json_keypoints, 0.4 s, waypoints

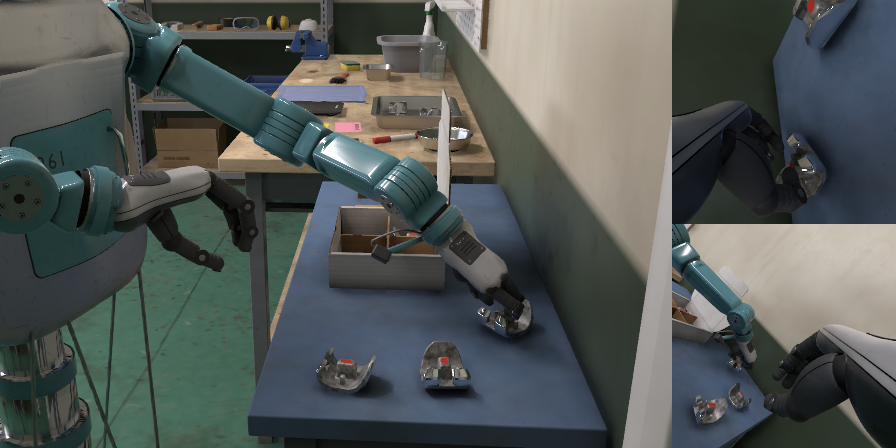R 439 -144 1102, 37 44 -82, 53 63 57, 19, tips 15 30 125, 21 64 126, 4 64 125. L 687 196 915, 35 46 -82, -79 61 0, 14, tips 17 -27 106, 17 -68 108, 6 -43 74. Base. Camera 815 -790 1400, -34 88 -34, 93 36 -1
{"right": {"points": [395.4, -196.0, 1201.0, 429.3, -155.7, 1091.5, 449.6, -131.5, 1113.5], "thumb": [14.9, 30.2, 124.6], "index": [21.0, 63.8, 125.8], "middle": [3.8, 63.6, 125.1]}, "left": {"points": [645.0, 141.3, 1013.7, 673.0, 206.6, 915.5, 700.1, 185.9, 915.4], "thumb": [17.2, -26.5, 106.3], "index": [17.2, -67.8, 107.8], "middle": [6.4, -43.4, 74.1]}, "base": [0.0, 0.0, 0.000]}

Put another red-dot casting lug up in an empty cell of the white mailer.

{"right": {"points": [395.5, -196.3, 1200.8, 429.4, -155.8, 1091.4, 449.7, -131.7, 1113.3], "thumb": [15.0, 29.7, 123.7], "index": [21.0, 63.7, 125.8], "middle": [3.8, 63.9, 125.0]}, "left": {"points": [651.7, 151.0, 996.3, 679.8, 216.3, 898.1, 707.0, 195.4, 898.1], "thumb": [17.3, -26.3, 106.5], "index": [16.9, -68.0, 107.7], "middle": [6.4, -43.4, 74.2]}, "base": [0.0, 0.2, 0.000]}
